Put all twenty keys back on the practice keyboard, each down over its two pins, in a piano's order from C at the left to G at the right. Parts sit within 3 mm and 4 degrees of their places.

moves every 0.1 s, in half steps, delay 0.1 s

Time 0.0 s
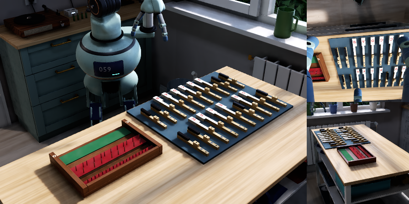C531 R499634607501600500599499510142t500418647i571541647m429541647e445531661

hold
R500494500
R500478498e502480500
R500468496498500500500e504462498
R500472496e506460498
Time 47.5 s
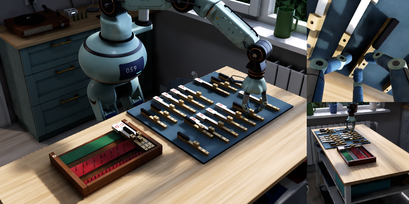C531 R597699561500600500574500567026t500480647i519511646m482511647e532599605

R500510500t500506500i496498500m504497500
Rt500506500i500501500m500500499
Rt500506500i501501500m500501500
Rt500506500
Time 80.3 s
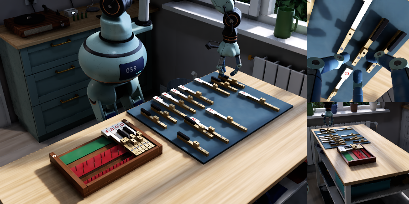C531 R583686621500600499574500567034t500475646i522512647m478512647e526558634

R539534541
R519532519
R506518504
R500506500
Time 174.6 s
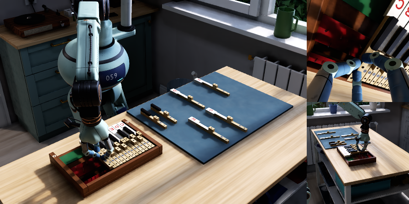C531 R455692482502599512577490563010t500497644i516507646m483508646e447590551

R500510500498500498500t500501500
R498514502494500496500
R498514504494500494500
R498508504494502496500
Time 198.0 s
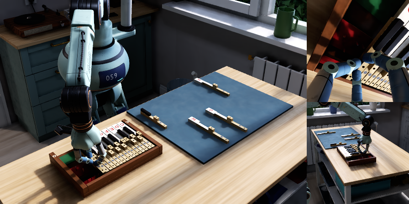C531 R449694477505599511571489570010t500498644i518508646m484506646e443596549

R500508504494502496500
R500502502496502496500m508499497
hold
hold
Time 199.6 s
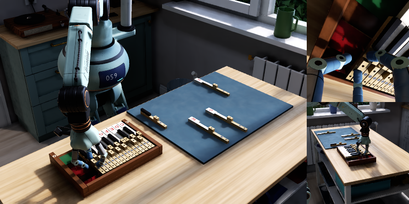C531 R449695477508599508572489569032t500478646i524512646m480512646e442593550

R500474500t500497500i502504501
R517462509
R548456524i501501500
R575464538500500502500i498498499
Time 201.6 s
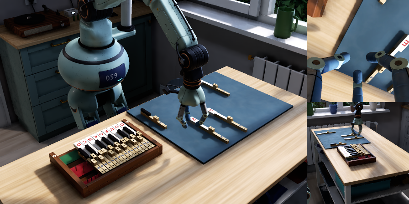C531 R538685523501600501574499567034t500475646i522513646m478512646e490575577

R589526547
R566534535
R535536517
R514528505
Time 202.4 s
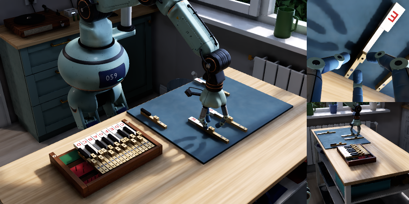C531 R553694530500600500574500567034t500475646i522513646m478512646e499584580

R498504500
R498508500
R496514500498502500500
R496520500t500505500i497498500m504498500
R496522500
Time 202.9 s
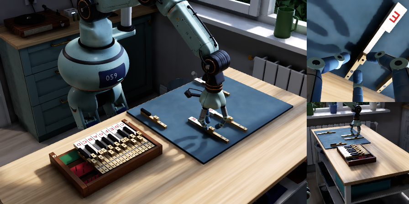C531 R552696530500600500575500566034t500475646i522513646m478512646e500585579

R498522500m504498500
R500514500t500505500i497498500m504498500
R500508500t500505500i497498500m504498500
Rm504498500
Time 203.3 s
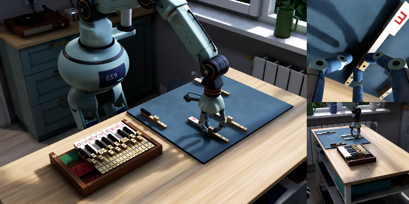C531 R552700530500600500575500566025t500480646i519511646m482510646e500587579

Rt500505500i501501500m500501500
Rt500505500
Ri501501500
Rt500505500
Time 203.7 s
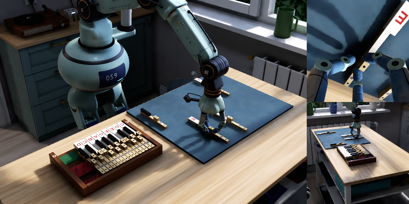C531 R552700530500600499575500566021t500488647i519511646m482510647e500587579

Rt500505500
Rt500505500
Rt500505500
Rt500501499i497498499m504498499
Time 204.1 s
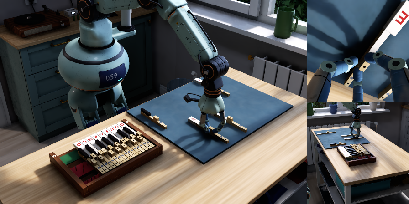C531 R552700530500600499575500566017t500493647i519511646m482510647e500587579

Rt500503497i493496497m508495496
Rt500503497i492495497m509495496
Rt500504498i491496497m509496496
Ri492497497m508497497
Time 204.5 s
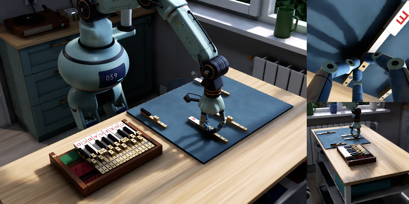C531 R552700530500600499575500566011t500497644i518508646m484507646e500587579

hold
hold
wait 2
Rm508499497
R500498500
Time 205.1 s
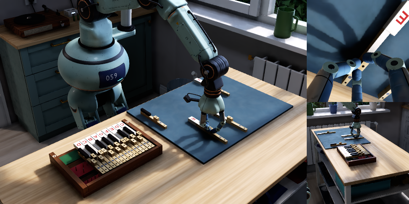C531 R552700530500600499575500566010t500498644i518508646m484506646e500587579

R500494500
R500482500
R498468498
R486444493
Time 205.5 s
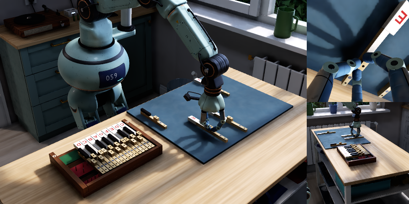C531 R552697530500600499575500566010t500498644i518508646m484506646e500586579

R467430485
R442440472502500500500
R419464462504500500500
R407482455506500498500
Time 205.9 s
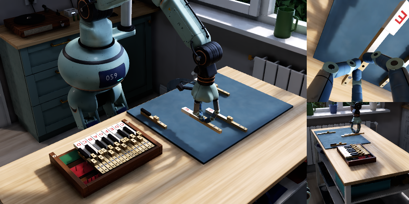C531 R540685525501600500575499566010t500498644i518508646m484506646e491574578

R405492455i492498497
R407498457504500500500
R405500455504500500500
R405500455504500500500
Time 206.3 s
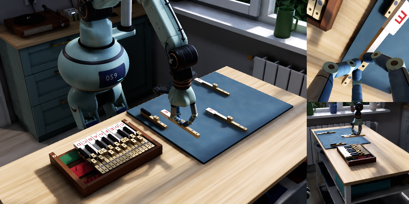C531 R522683516502600503575497566010t500498644i518508646m484506646e483571574

R405500455504500500500
R407500455
R407500457502500498500
R405500457504500498500
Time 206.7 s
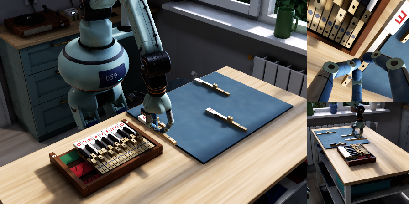C531 R501684506502600506575495566010t500498644i518508646m484506646e472570568

R405500455
R405502455502500500500
R407500455504500500500
R405500455504500500500
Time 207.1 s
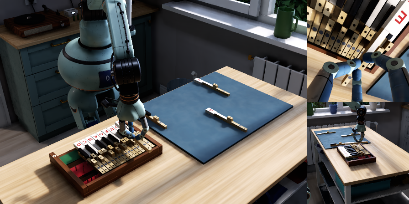C531 R478684496504600509575491566010t500498644i518508646m484506646e459574560

R407500455502500500500
R407500455502500498500
R407502457504500498500i492499497
R407506457504500500500
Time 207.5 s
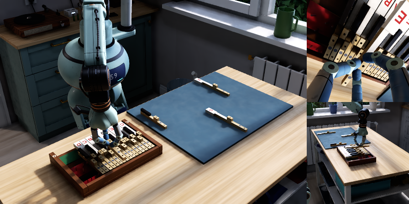C531 R457684486505599512574489566010t500498644i518508646m484506646e447581555

R417508460502500500500
R442512472
R467516485i492498497
R486512493m509499497
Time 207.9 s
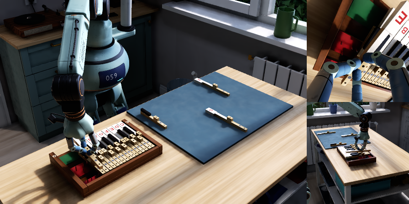C531 R443686480505599513574488566010t500498644i518508646m484506646e440589551

hold
hold
hold
R502504500498498502500
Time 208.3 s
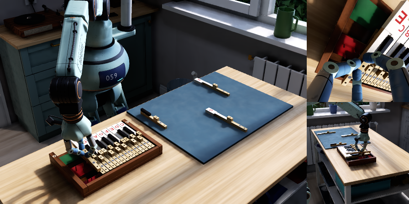C531 R443687479505599512574488566010t500498644i518508646m484507646e440589551

R502508500496496504500
R502512500498496504500
R500514500
R500514500
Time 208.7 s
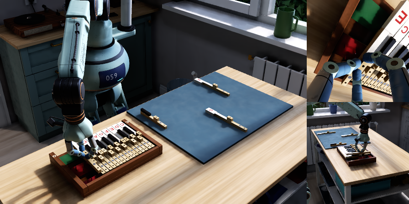C531 R443689479502599511573491568010t500498644i518508646m484507646e441590551

R500512500
R502510500
R502508500
R500508500500498500500
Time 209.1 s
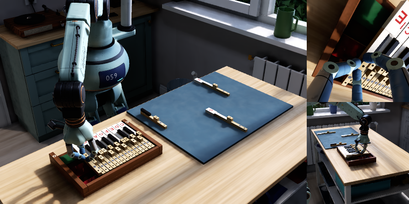C531 R443691479502599511573491568010t500498644i518508646m484507646e441591550

R500508500498496500500
R498510500496498498500
R498510502496500496500
R498510504494502494500i492499497
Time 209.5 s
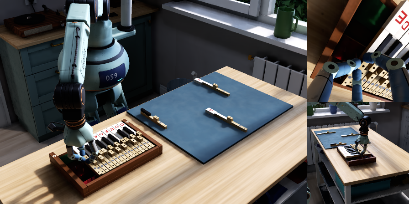C531 R443694479504600509572491569010t500498644i518508646m485507646e440591550

R498508504494504494500
hold
hold
Rm509499496
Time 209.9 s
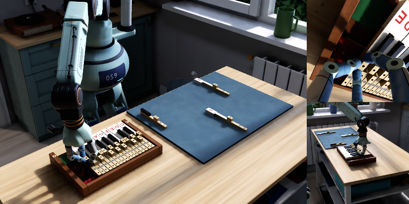C531 R443695480507600507573491568010t500498644i518508646m485507646e439589551

hold
Ri494499498m507499497
Ri498500499m502500499
Rt500499500i501501500m499501500
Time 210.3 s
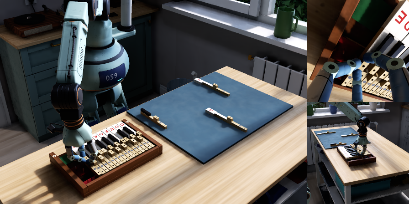C531 R443695480507600507573491568010t500498644i519509646m484507646e439589551

Rt500496500i503502500m497502500
Rt500494500i504502500m496502500
Rt500480502i508506500m492506500
Rt500478503i504504501m494505501
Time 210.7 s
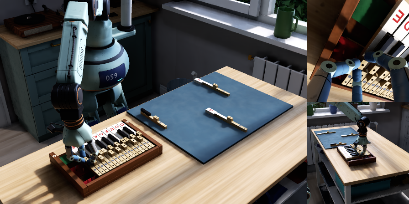C531 R443694480507600507573491568021t500492644i523511646m480509646e439589551

Rt500481503i500502501
Rt500494501i496499500m497504501
R502498500t500500501m497504501
R500494498t500499501m500503501
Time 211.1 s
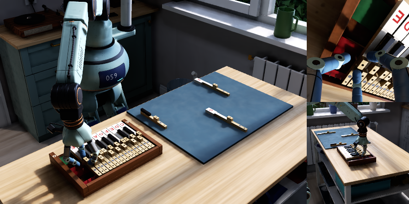C531 R443694480507600507573491568033t500476646i522513647m478511646e439589551

R500480498i499500500
R504468504m501502501
R526462530
R548466554m501499500
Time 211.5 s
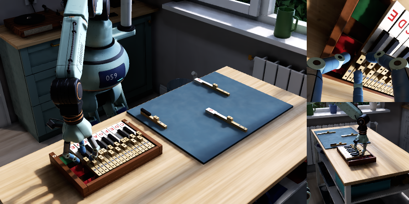C531 R444690481507600506573491568034t500475647i521512646m478514647e439586552

R563474571498500502500
R568488577
R572494580
R570498580500500502500
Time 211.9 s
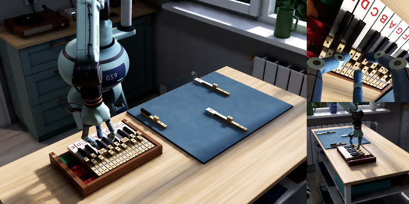C531 R460685498506600505573492568034t500475647i521513647m478513647e449568562

R570500578
R570500580
R572500580
R570498578500500500500
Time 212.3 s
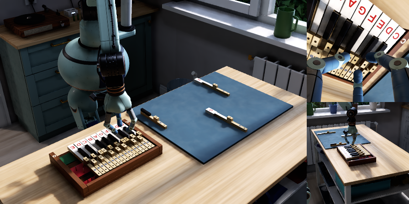C531 R475685516505600504573494568034t500475647i521513647m478513647e458559570

R570500578
R570500580500500502500
R570500580
R570498580500500500500
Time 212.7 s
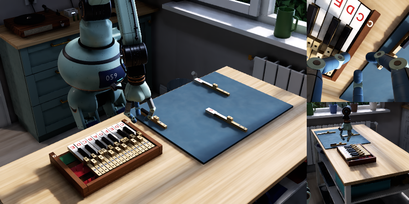C531 R491685533504600503573495568034t500475647i521513647m478513647e467554579

R570500580
R572500580500500500500
R570500578
R570500580500500500500
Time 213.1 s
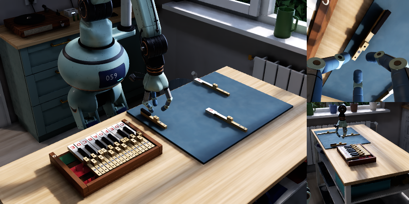C531 R507685550503600503573496568034t500475647i521513647m478513647e476551587

R568500577500502500500
R570500580500502502500
R570500578
R572500580500500500500
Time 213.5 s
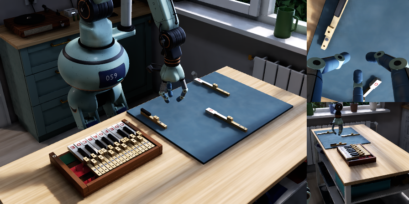C531 R522685567502600502574497567034t500475647i521513647m478513647e485550597

R570500580
R570500580500500500500
R572500580
R572500580500500500500
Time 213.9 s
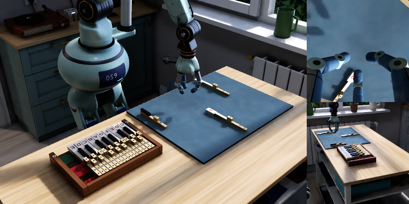C531 R537685584501600501574498567034t500475647i521513647m478513647e493551606

R572500580498500500500
R570502580
R570504578500500500500
R570506578500500502500
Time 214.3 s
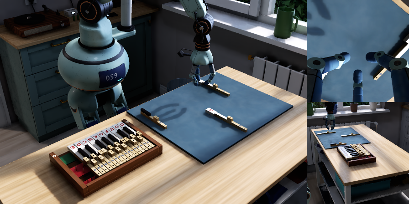C531 R553685602500600500574500567034t500475647i521513647m478513647e501554615

R567518575
R557532564
R539536543
R517532519
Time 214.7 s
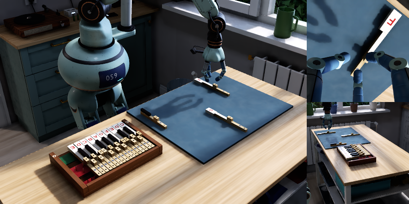C531 R565690615499600500574501567034t500475647i521513647m478513647e509560622

R504520504
hold
hold
hold
